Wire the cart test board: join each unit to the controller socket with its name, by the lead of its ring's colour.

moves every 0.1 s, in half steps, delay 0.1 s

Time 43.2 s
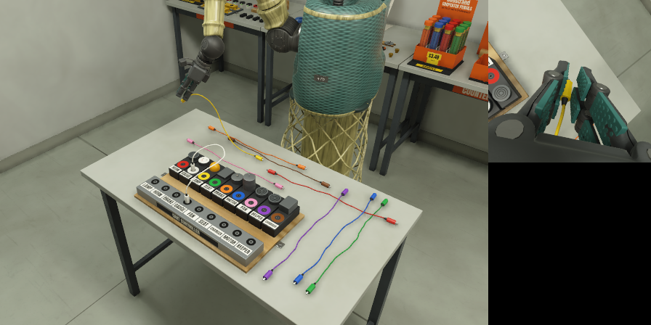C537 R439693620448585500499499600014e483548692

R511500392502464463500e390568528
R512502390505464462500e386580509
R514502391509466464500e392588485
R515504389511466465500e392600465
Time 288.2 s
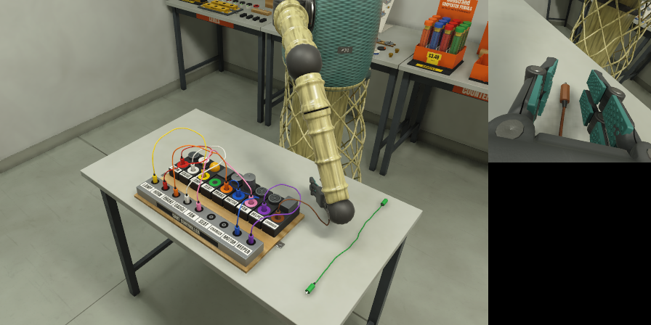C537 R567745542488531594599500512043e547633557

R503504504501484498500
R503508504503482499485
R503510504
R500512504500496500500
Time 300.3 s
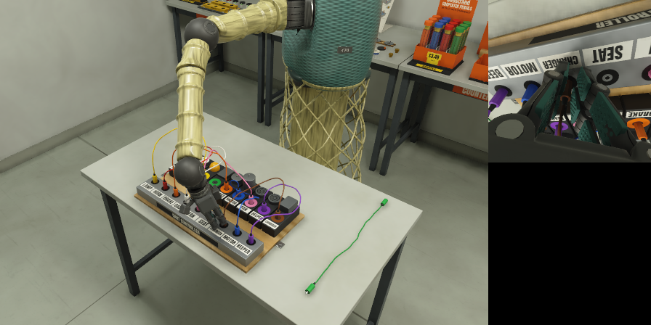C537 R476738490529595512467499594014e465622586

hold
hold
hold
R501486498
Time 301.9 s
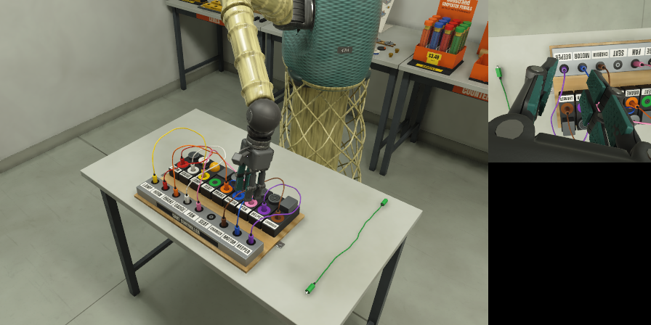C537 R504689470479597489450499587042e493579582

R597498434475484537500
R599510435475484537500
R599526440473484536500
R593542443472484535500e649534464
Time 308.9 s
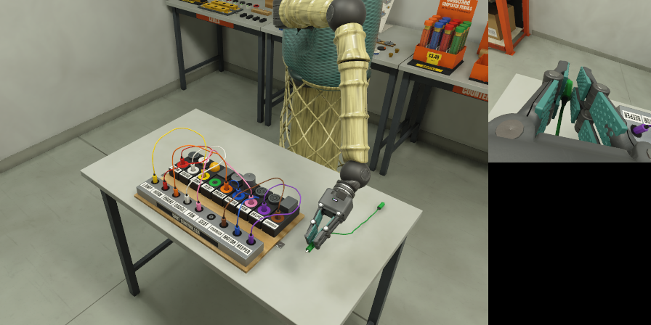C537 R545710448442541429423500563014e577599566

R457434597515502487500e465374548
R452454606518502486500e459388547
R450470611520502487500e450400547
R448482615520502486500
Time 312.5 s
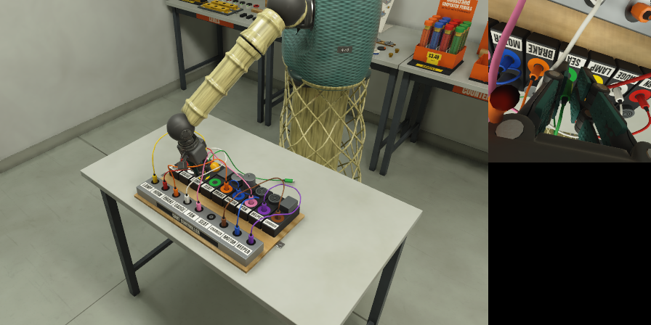C537 R462727536521595524424500565014e532592565

R533524536e511492501
R519504520e505490503
Re499496502
hold
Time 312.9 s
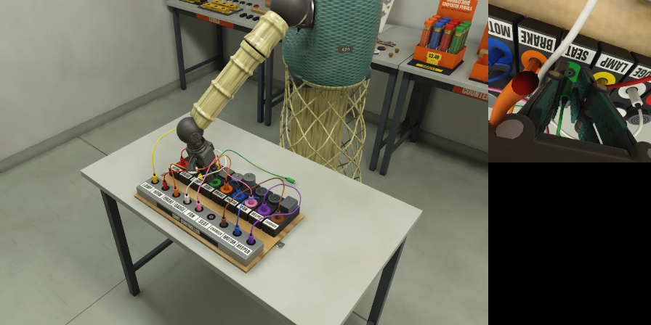C537 R467732542520595523424501565014e533592565

R500502500
hold
hold
hold
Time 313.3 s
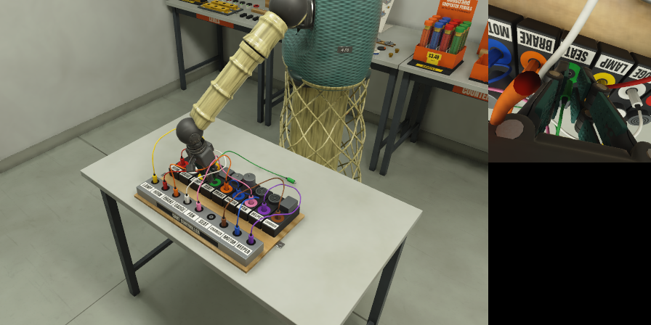C537 R467732542521595523424501565014e533592565

hold
R500502500
hold
hold
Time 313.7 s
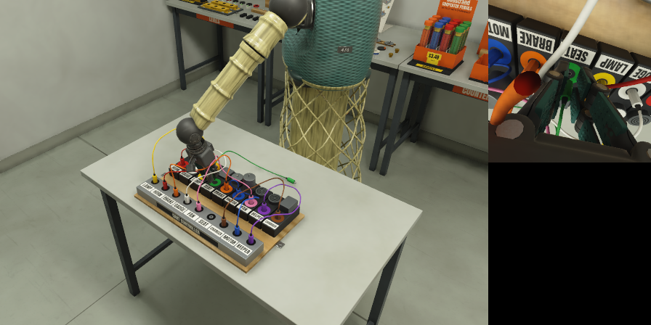C537 R467732542521595523424501565014e533593565

hold
hold
R500504500501500498500
R498510499499500497500
R498512499499500497500
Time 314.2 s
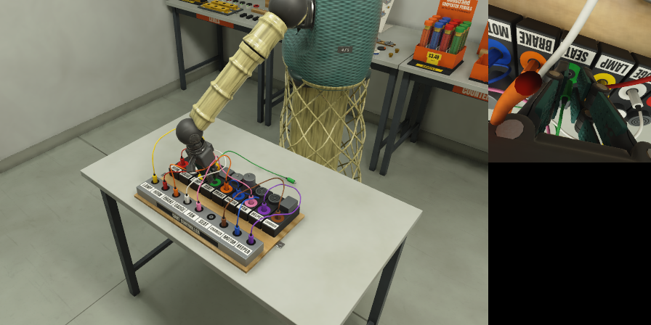C537 R467733542522595523424501565014e532593565

R500510500
R502508501
R502508501
R502512501
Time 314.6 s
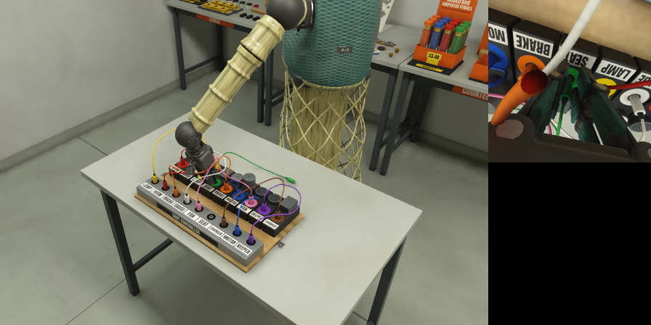C537 R467735542522595523424502565014e531595564

R502516501
R502520501
R502522501
R502524501
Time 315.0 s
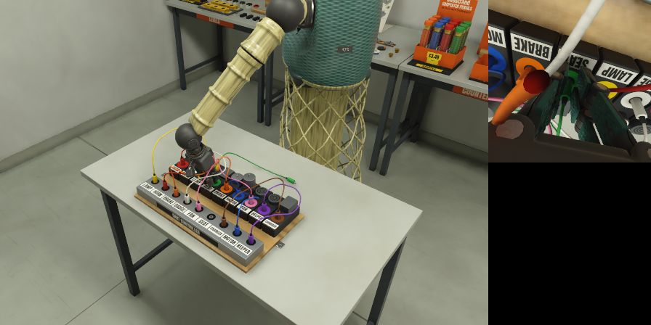C537 R467737542523595523424502565014e530597564

R502520501
R502520501
hold
R502510501
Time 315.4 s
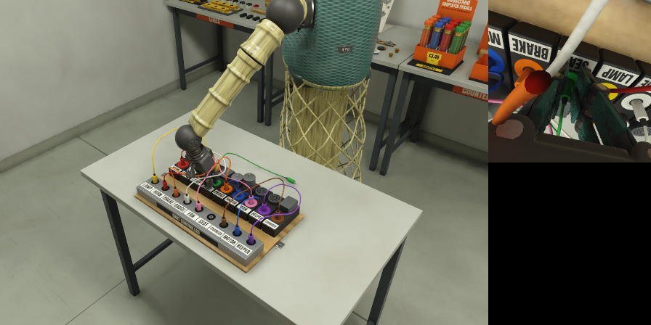C537 R467738542523594524424502565014e530598563

R502500501
R502498501
hold
hold
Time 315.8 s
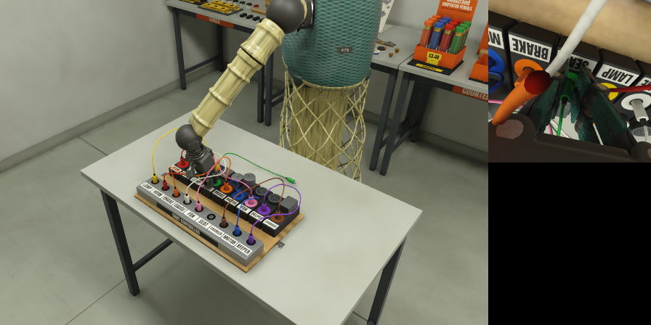C537 R467738542522595523424502565014e531597563

hold
R500498500500500500516
hold
hold
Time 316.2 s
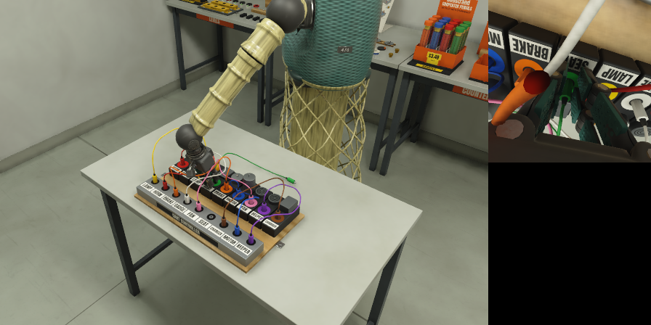C537 R467738542522595523424502565024e531597563

hold
R502494501
R502462501497498501500
R504424502496494503500e520438519
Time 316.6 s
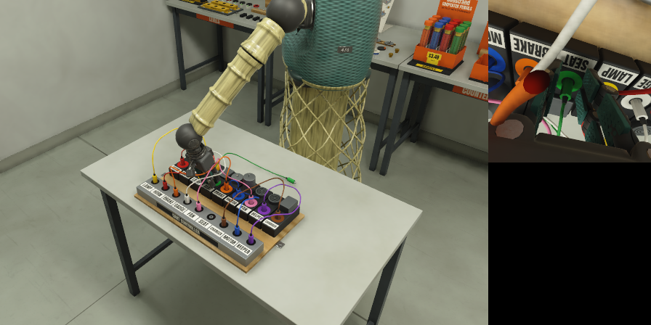C537 R467737542522595523424502565031e531597564

R512394499490482506500e540408531
R522384500483472512500e560394541
R536386500480466514500e571386551
R547394501477462515512e570386561
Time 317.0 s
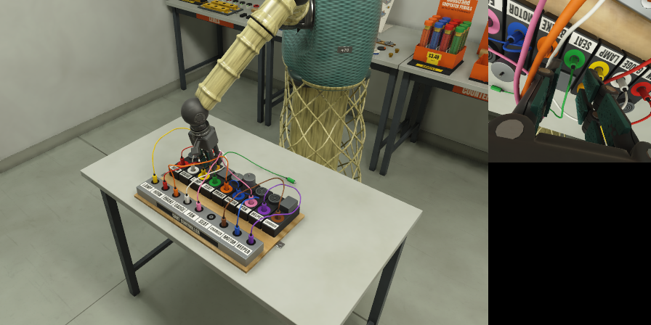C537 R470714542513598516415503552031e539578570

R559408502476460513500e561388570
R569420505472458511500
R580436506471456508500
R589448508471456506500
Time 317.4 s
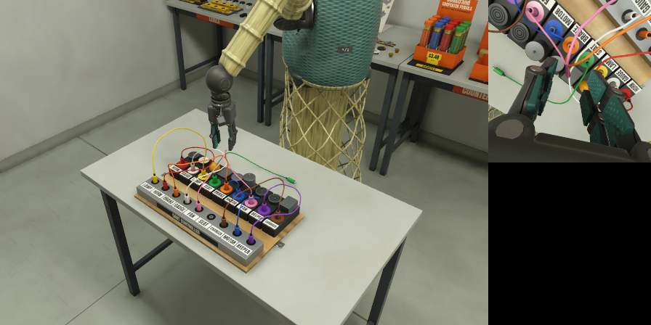C537 R483695543501600498403502523043e552553586

R593462510468456502500e449398604
R590476511469456500500e397410605
R578486509472460497500e379436587
R565494508476466495500e375464568
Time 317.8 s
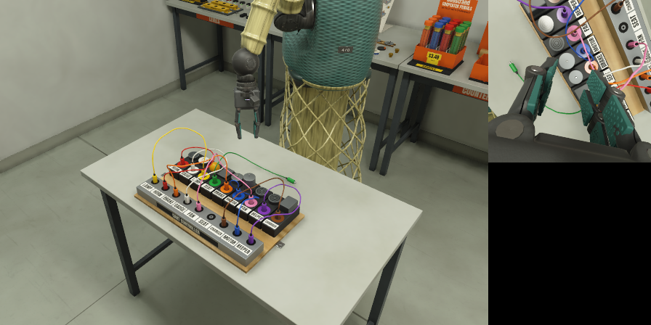C537 R504688545503597475401500490043e543532607

R560500505478470494500e356484561
R551502505483476494500e346502554
R539504508486480493500e348518546
R532508507487480494500
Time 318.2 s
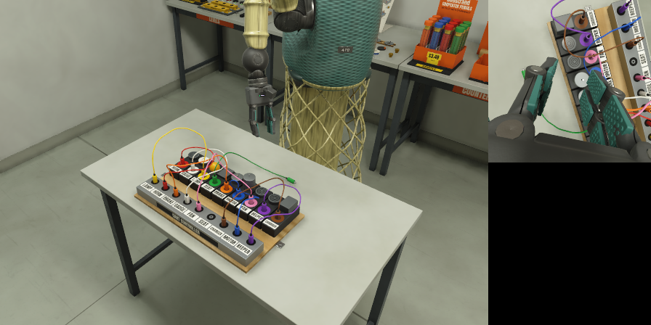C537 R515688546512592463405500469043e514527620

R532510507487482494500
R531508504487482494500
R533510505487482494500
R533518505486480493500
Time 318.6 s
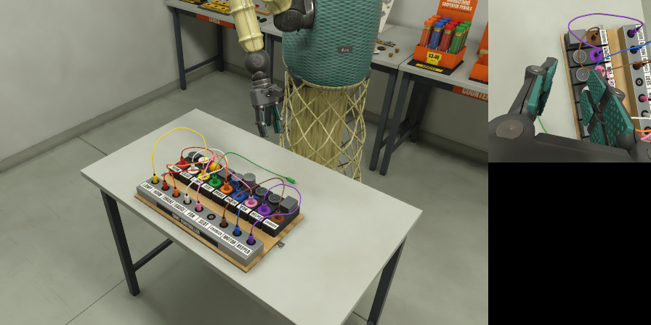C537 R522690548521588457410500456043e482537629

R535524506487478491500
R532524507487478491500
R532526507485476490500
R536538509484472488500
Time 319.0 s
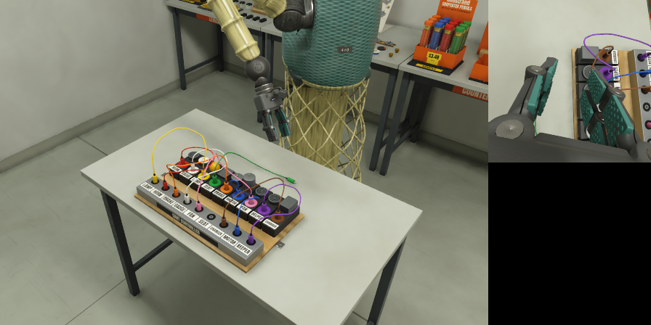C537 R530695549533582453418500442043e457556633

R536550509482468482500
R532560507483466480500
R524564505483466480500
R523566507485466481500
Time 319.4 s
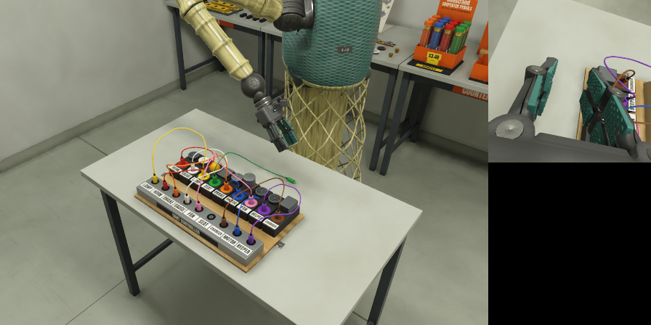C537 R537706550554570454435500424043e438583635

R521570508485468481500e470604489
R514572507487470480500e488586474
R509574504490470479500e502564459
R504582504492470480500e524550434
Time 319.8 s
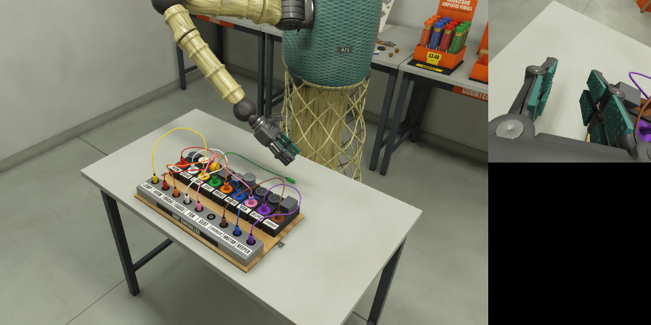C537 R540721552573557462454500411043e431604632

R504590502492470480500e542540411
R504588500493476483500e542548416
R504576500496484489500e529552441
R501556503499490493500e517548466
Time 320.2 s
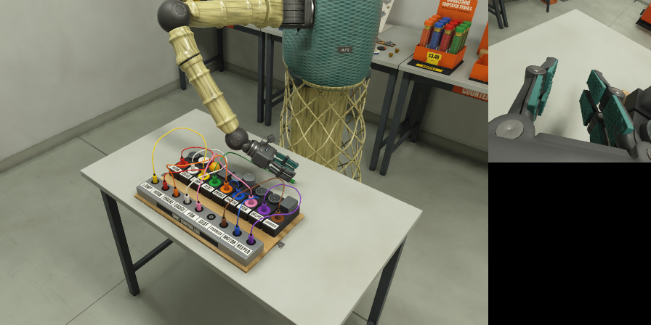C537 R541740552586545475472500404043e438615616

R499524502e506526487
Re501504498
hold
hold
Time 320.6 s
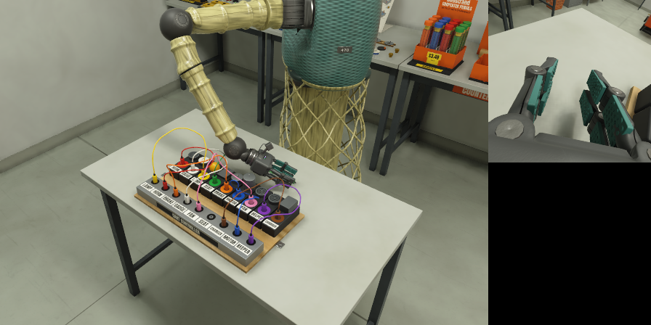C537 R540745552587543478475500403043e441621611

R502500501
hold
R498500499
hold
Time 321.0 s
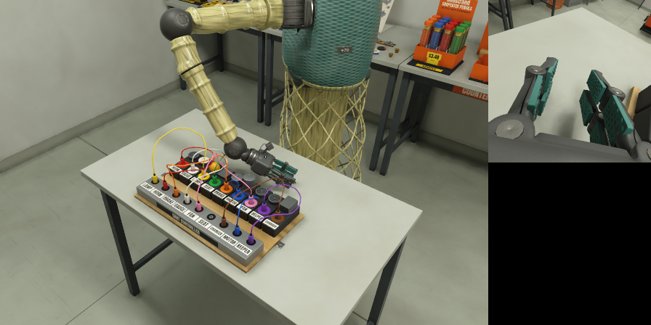C537 R541745552587543478475500403043e441621611

hold
R502500501
hold
R502498501
R502478501
R502454501
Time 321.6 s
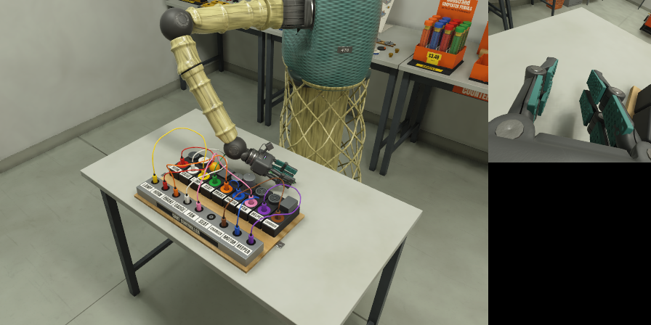C537 R540744552587543478475500403043e441621611

R502438501
R502434501499500502500
R502442501
R503456499
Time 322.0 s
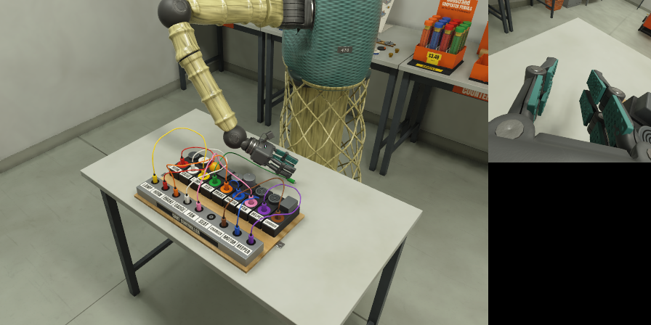C537 R540731552587544477475499403043e439611615

R503474499
hold
hold
hold
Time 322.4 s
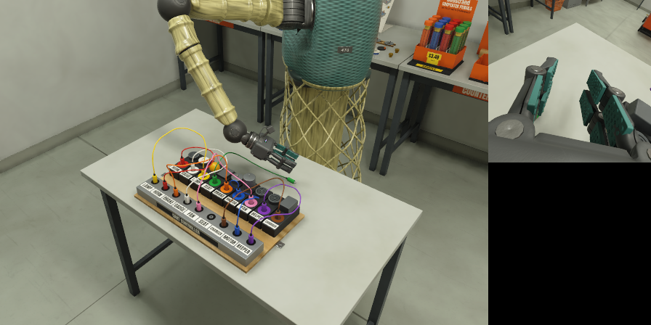C537 R540727552587544477475500403043e439606617

R502468501
R502432501
R501408503
R502400501500500500500
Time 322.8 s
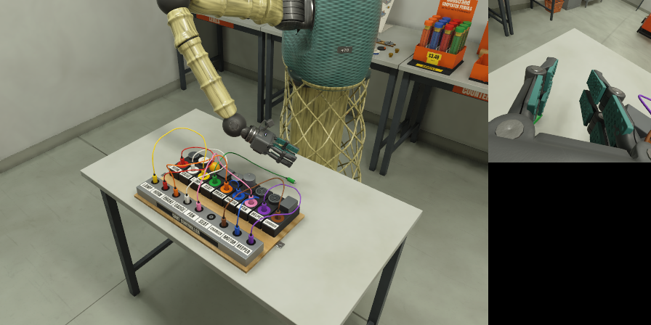C537 R540718552587544477475500403043e439601620

R502400501
R502406501
R502422501e511440532
R502440501
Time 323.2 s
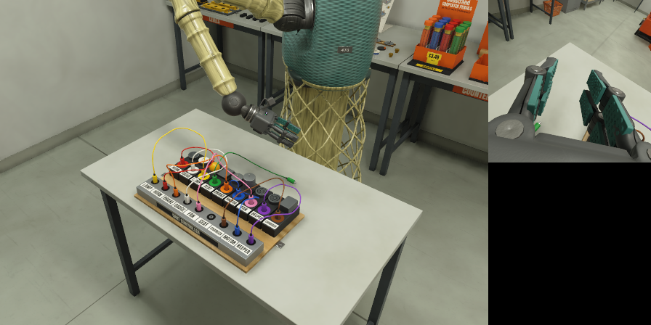C537 R540697552587544477474500403043e442583628

R500466500
R501488498
hold
hold
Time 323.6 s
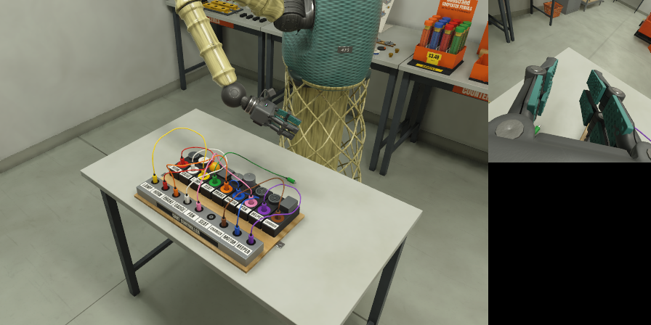C537 R540691552587544477475500403043e443577631

hold
R502498501500502500500
R501500498503504499500
R499500493507506499500
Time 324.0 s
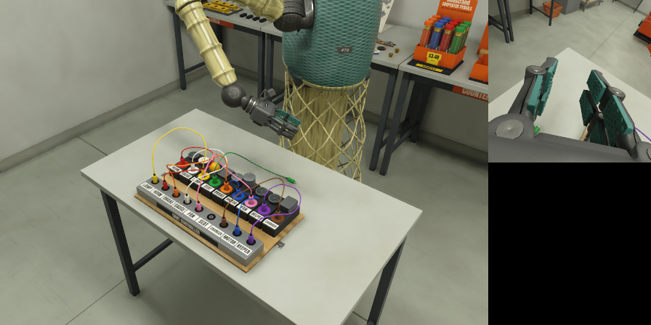C537 R540691552587544476474500404043e443577632

R498502490509510500500
R497504487512516499500
R494504486516520499500e505492498
R490504484519524498500e512486495
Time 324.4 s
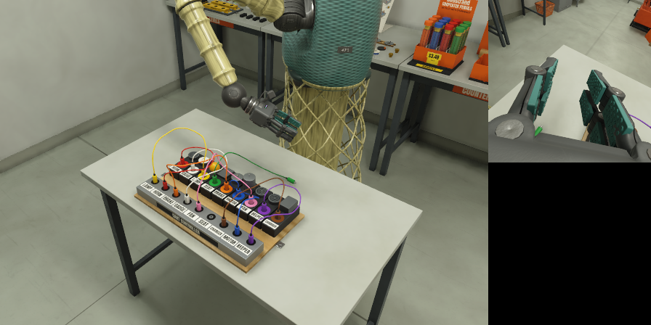C537 R539691549585545472465508407043e443577631

R489508481521528497500e509486495
R487510480526532497500
R483512480528534498500
R478516480530538497500e511486496
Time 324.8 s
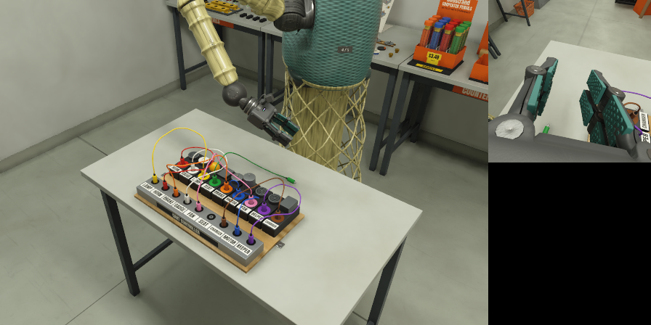C537 R536693545578549463446525420043e445574630

R475520483535542497500e516482495
R471522486537544498500e515482496
R469524491538546496500e513482497
R465526498540550495500e513482495
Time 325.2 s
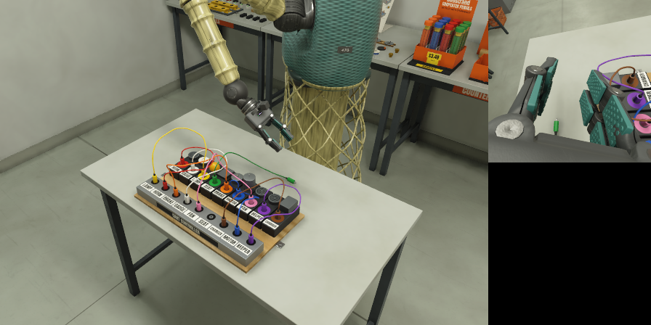C537 R530698542566559454426544449043e448570629

R462530506543552494500e515482496
R461532512545552495500e515482496
R462532519546554496500e517480497
R462530528546556496500e517478497
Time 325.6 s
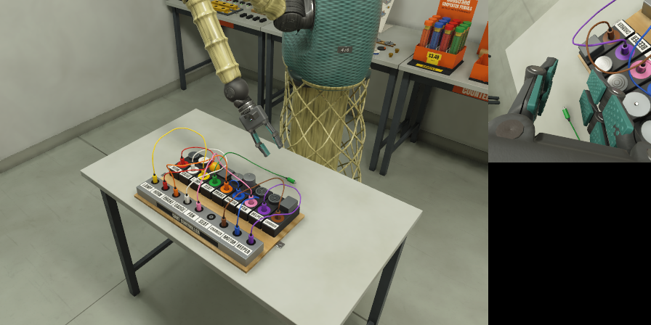C537 R522705543550572452418557498043e452566628

R462530537547558494500e520478496
R465526543547558494500e522476495
R469524549547558494500e523476494
R474522556547558494500e526474493
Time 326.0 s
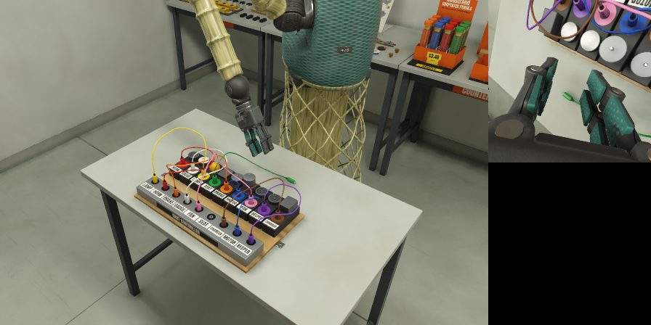C537 R513711552535586462431551552043e455562628

R481518562547558494500e526476493
R486512564547558494500e523478494
R491506567547556494500e522478495
R499502566546554493500e522480495
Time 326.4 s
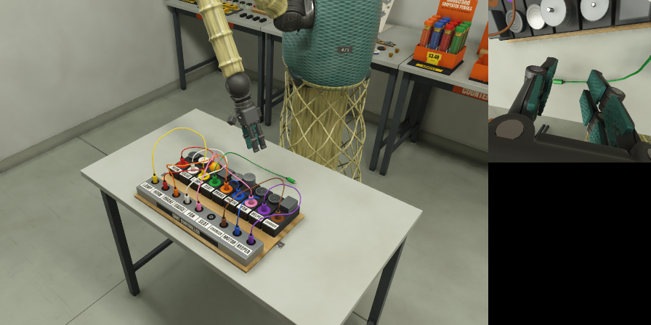C537 R509715565527594481466528590043e460557627

R504498564543552494500e521482495
R509494563541550494500e520482496
R514490558540548495500
R518486554538544494500
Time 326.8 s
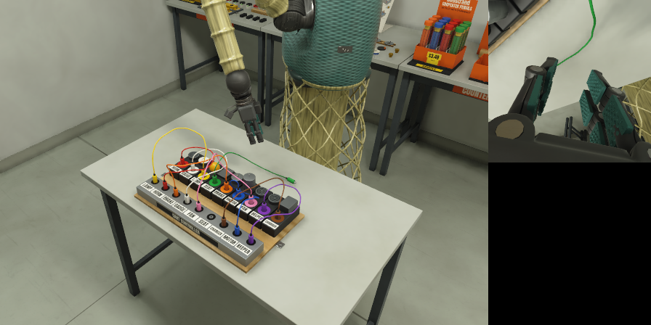C537 R510714579528596501505497600043e464553626

R521484548536542495500e513488500
R521484544532538494500e517488497
R520482537529534494500e515488496
R521482530527532495500e510490498
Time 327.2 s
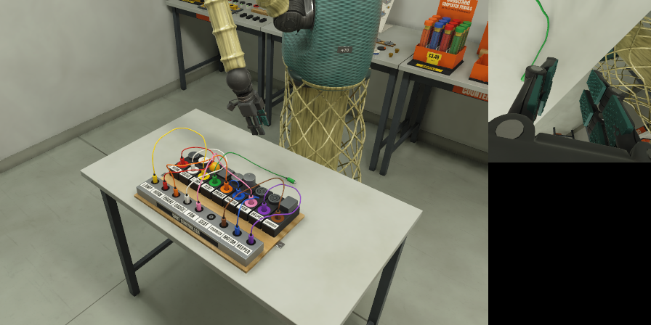C537 R514711590535592516534472590043e468550626

R521482526525528494500e510492498
R518484522521524495500e509494500
R515486519518520495500e507494499
R513488513513516497500
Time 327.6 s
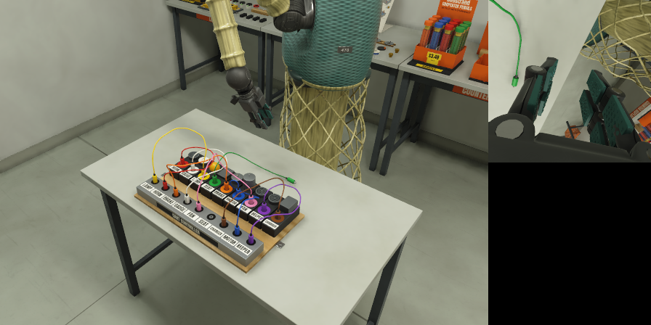C537 R518707595542588524550456575043e470547626

R511492510510512498500
R508494506507508499500
R504496504
R504498502501500498500
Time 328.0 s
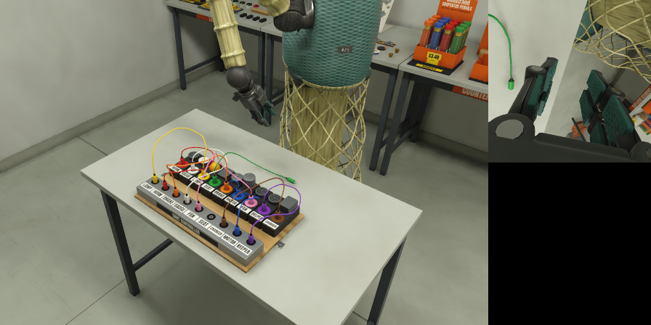C537 R520705597545586526555451567043e471547626

R502500501
hold
hold
R510482489503514508500
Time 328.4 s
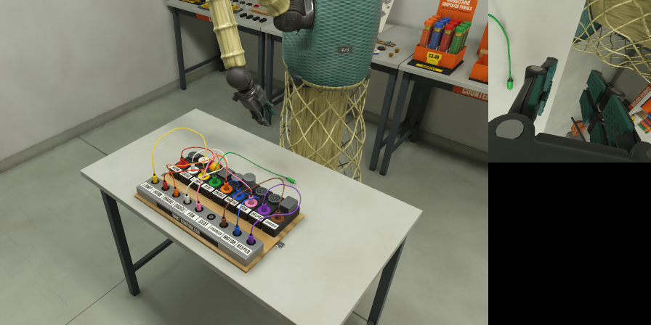C537 R520705597546585526555450567043e471547626

R518464478506532514500
R529466468511544519500
R536480460515554523500
R534490454518558522500
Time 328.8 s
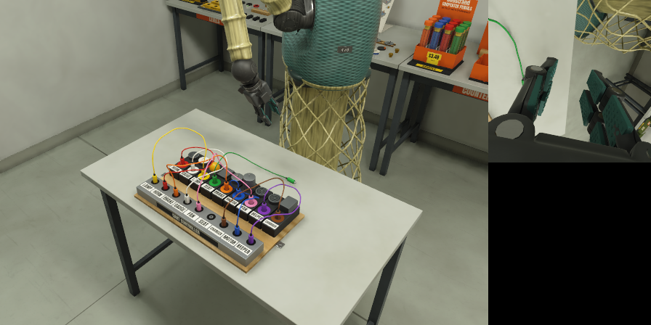C537 R524699592542589520575454547043e481539626

R532494453521558521500e612474453
R532496458524558519500e612484450
R533498460526558515500e600494451
R531506460526558511500e584508448
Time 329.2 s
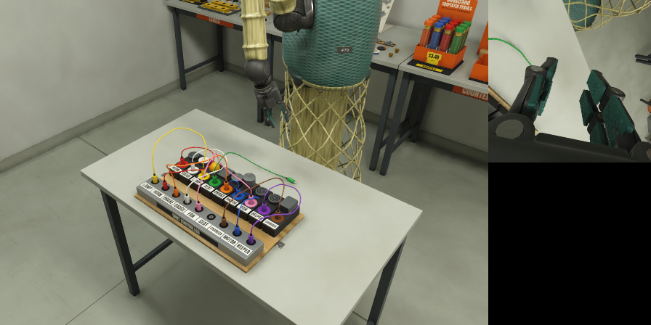C537 R531698582536592519593463502043e505533615

R526514461528558507500e569518447
R520522463530558503500e548530448
R519526467530558502500
R516530472530558497500
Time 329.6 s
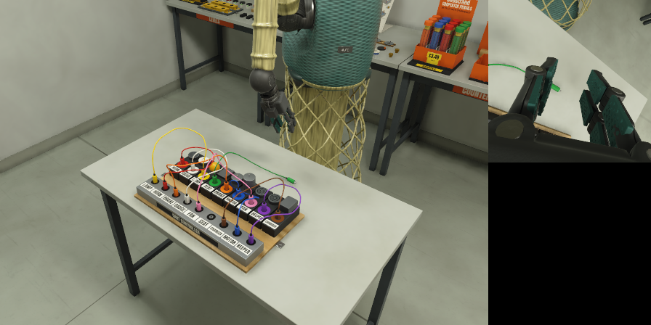C537 R537702574540589523585474454043e522537604

R515532474529558492500
R510536476527560486500
R503538479526560484500
R500540482523558480500
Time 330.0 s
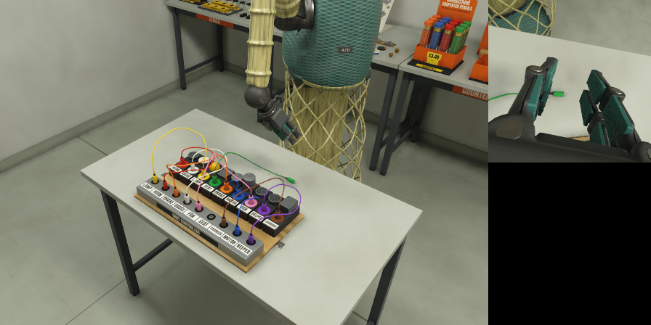C537 R540709568555581521554484418043e519547594

R501540485520558477500e401562484
R497542487518558473500e381568497
R495544491514558471500e369576509
R494546495508558470500e387580507
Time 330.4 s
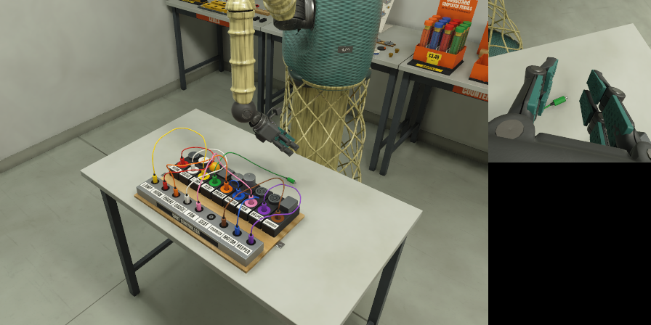C537 R540718564574567504512493401043e500561590

R493546496503558470500e408584501
R496552500500556469500e414596498
R496554503494554471500e401610511
R495558506491554473500e382626531
